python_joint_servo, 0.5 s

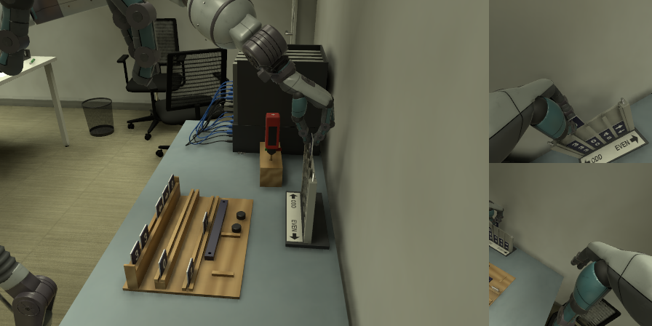R joints 16 124 23 119 101 -58 45, 605 -339 1339, 0 0 -100, 100 0 0, 119, tips 21 -14 152, 30 130 154, 6 130 155. L joints 128 36 -123 86 68 -44 64, 904 198 1023, 5 0 -100, -100 1 -5, 0, tips 21 -48 153, 29 -68 154, 6 -68 154. Torso joints 490. Base. Camera 808 -720 1433, -7 88 -47, 100 8 0
right.servo_j([0.273, 2.163, 0.408, 2.078, 1.771, -1.008, 0.784])
right.gripper.move(0.119)
right.move_thumb(0.021, -0.014, 0.152)
right.move_index(0.030, 0.130, 0.154)
right.move_middle(0.006, 0.130, 0.155)
left.servo_j([2.240, 0.637, -2.154, 1.496, 1.182, -0.759, 1.123])
left.gripper.move(0.000)
left.move_thumb(0.021, -0.048, 0.153)
left.move_index(0.029, -0.068, 0.154)
left.move_middle(0.006, -0.068, 0.154)
torso.move(0.490)
base.move(0.000, 0.000, 0.000)

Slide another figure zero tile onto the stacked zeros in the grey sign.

left.servo_j([2.225, 0.643, -2.155, 1.497, 1.160, -0.739, 1.113])
left.move_thumb(0.023, -0.061, 0.148)
left.move_index(0.029, -0.060, 0.151)
left.move_middle(0.006, -0.065, 0.153)
